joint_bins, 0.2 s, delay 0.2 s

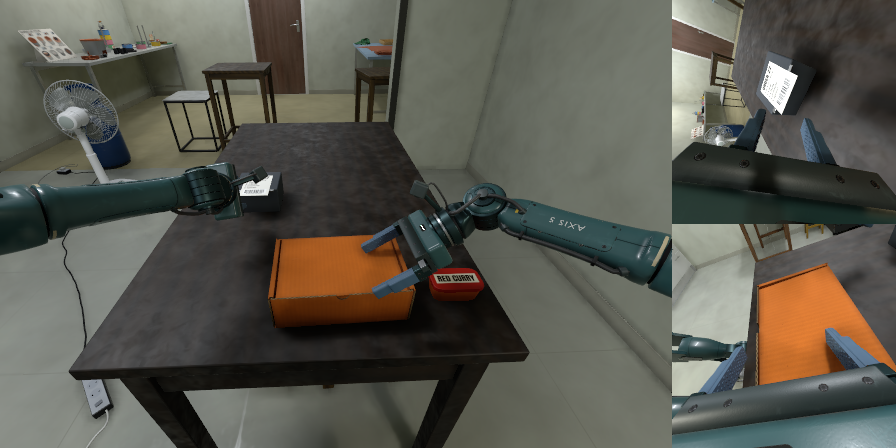R joints 75 48 -84 87 -46 57 -70, 498 -94 97, -5 84 -54, 100 2 -6, 110. L joints 93 29 -109 70 -140 38 -7, 744 192 115, 85 -1 -53, -52 -13 -84, 50. Torso joints 242. Base. Head -3 36. Camera 116 -5 467, 81 -4 -58, -6 -100 0

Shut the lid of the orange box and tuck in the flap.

128 128 128 128 128 128 128 255 127 124 128 122 124 127 127 116 128 128 128 128 128 128
